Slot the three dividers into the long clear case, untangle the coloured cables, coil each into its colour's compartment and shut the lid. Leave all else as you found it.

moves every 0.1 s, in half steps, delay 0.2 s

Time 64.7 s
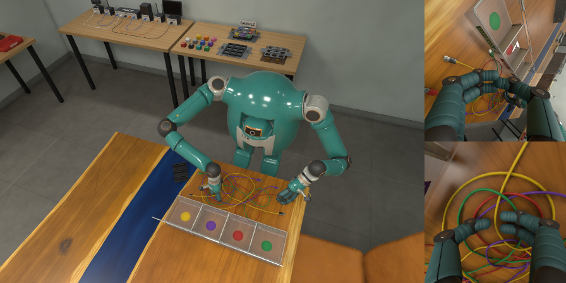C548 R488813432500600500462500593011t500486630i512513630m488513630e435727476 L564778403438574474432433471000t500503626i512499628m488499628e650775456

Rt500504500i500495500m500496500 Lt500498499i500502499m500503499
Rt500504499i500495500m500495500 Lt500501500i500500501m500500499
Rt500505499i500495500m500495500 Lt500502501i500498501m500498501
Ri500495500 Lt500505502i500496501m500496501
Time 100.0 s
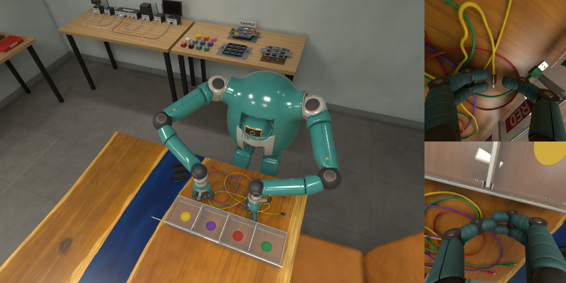C548 R473807427500600500401500510000t500495629i512503630m488503630e430720480 L536813407500600500506500400020t500519629i512482631m488482630e609735405

L501508499
L500500500
hold
hold
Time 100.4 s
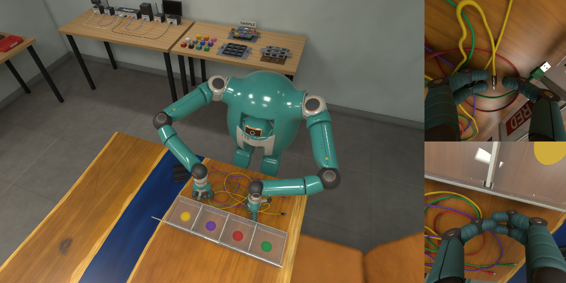C548 R473807427500600500401500510000t500495629i512503630m488503630e430720480 L536813407500600500506500400020t500519629i512482630m488482630e608735405

Li500499501
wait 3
L501500499t500495500i500504501m500505500
Li500505500
Li500505500m500505500
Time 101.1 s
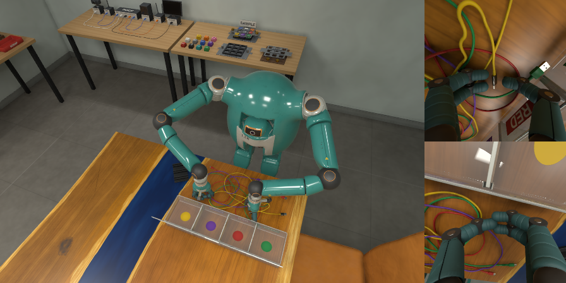C548 R473807427500600500401500510000t500495629i512503630m488503630e430720480 L536813407500600500506500400020t500519629i512482630m488482630e609735405

Lt500497500i500505500m500505500
Lt500497500i500505500m500505500
Lt500497500i500505500m500505500
Lt500496500i500505500m500505500
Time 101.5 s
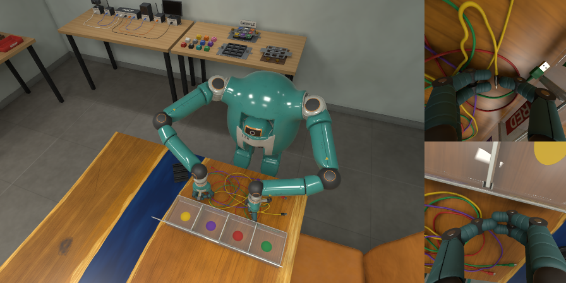C548 R473807427500600500401500510000t500495629i512503630m488503630e430720480 L536813407500600500506500400009t500514630i512487631m488488631e609735405

Lt500501500i500505500m500505500
Lt500499499i500501500m500501500
Lt500497498i500503499m500502499
Lt500494497i500503498m500503498
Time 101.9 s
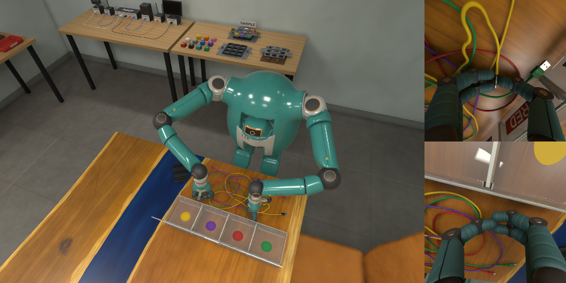C548 R473807427500600500401500510000t500495629i512503630m488503630e430720480 L536813407500600500506500400003t500513630i512491631m488493631e609735405

L500502500
hold
hold
hold
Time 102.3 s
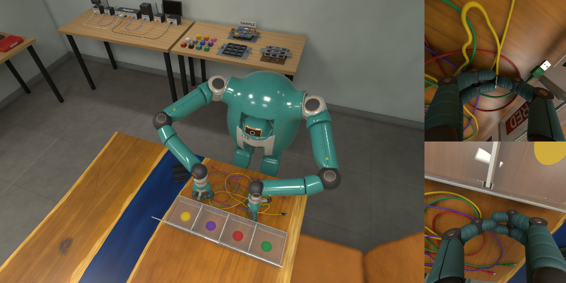C548 R473807427500600500401500510000t500495629i512503630m488503630e430720480 L536813407500600500506500400001t500511629i512492630m488493630e609735405

L500502500
hold
hold
hold
hold
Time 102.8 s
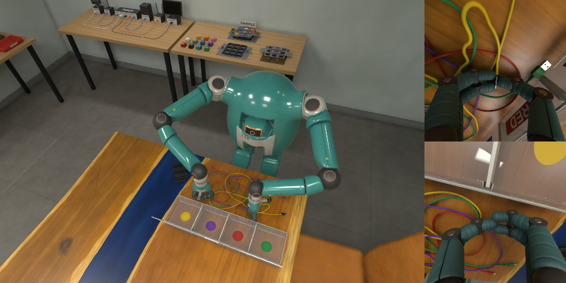C548 R473807427500600500401500510000t500495629i512503630m488503630e430720480 L536813407500600500506500400001t500511629i512492630m488493630e609735405

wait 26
R500494500i500501500 L500484500
R500490500t500495500i500506500m500505500 L501466499500498500500
R500486500t500488501i500514500m500513501 L504460496500490500500
R500484500t500483501i500517500m500517500 L510468496500480500500
R503482500i500514500m500514500 L518476490500462500500
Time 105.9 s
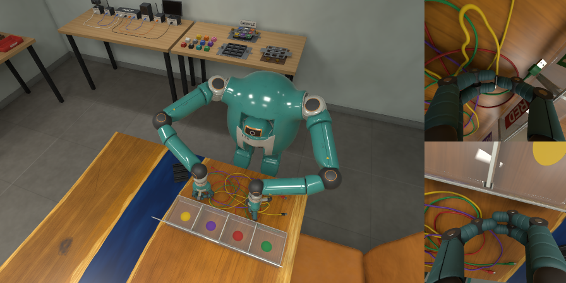C548 R473806427500600499401500510000t500492629i512506630m488506630e430719481 L536808407500600500508500400001t500511629i512492630m488493630e610732404

R504484499 L522484486500446500500
R507488498500498497500 L528490483500436500500
R510492498 L529490484501434501500
R511496497500496494500 L531492485501434501500
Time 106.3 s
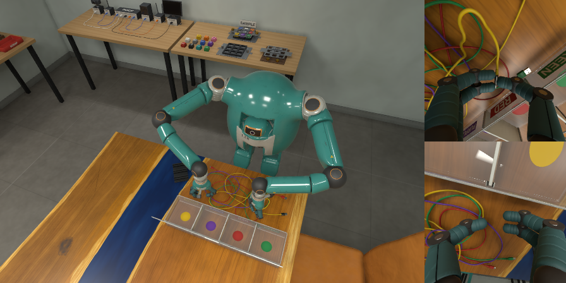C548 R473802426500600499401500510027t500477630i512521630m488521630e429717481 L541804404500600500540500408001t500511629i512492630m488493630e615731405

R515496496501494493500 L531494488501434499500
R515498496500494494500 L532496490501436499500
R515500496500494494500 L532498492500436500500
R517502497501496493500 L534498494500434500500e533496507
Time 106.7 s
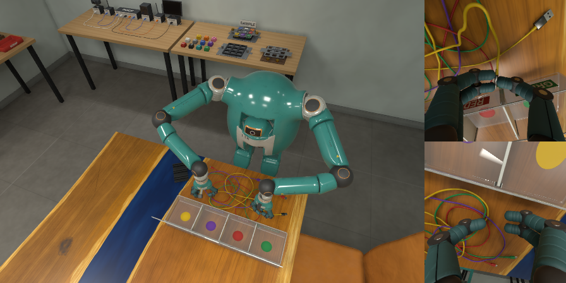C548 R476801426504600500400504507028t500477630i512522630m488522630e430717480 L547802401500600500579500439001t500511629i512492630m488493630e622732406

R515502496498496493500 L535500495500434500500
R515500496498496493500 L532500495500434500500
R517500497500494494500 L534502497500434500500
R517500497500494494500 L538502501500434500500
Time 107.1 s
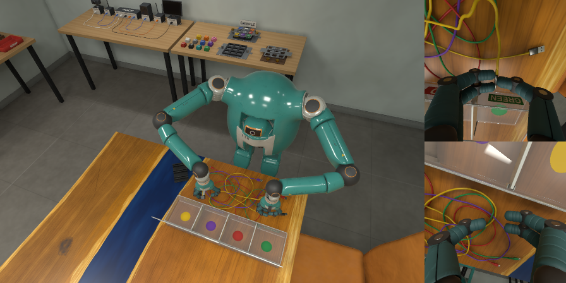C548 R480801425509600499400509503028t500477630i512522630m488522630e431718480 L555801400500600500599500484001t500511629i512492630m488493630e629732408

R515500496500496494500 L541504504500434500500
R515500496500496494500 L543506508500436500500
R514502497500496494500 L543508511500434500500
R511502497500496494500 L543508514500434500500
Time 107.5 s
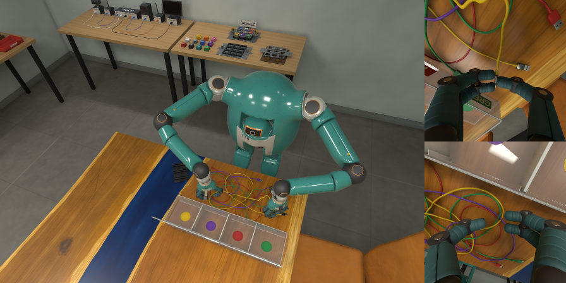C548 R484801424514599500401514499028t500477630i512522630m488522630e432720478 L563802400500600500594500534001t500511629i512492630m488493630e638733411

R507500498 L543510514500436500500
R504500499500498497500 L540514514500442500500
R504500499 L537518516501450501500
L534522519501456501500
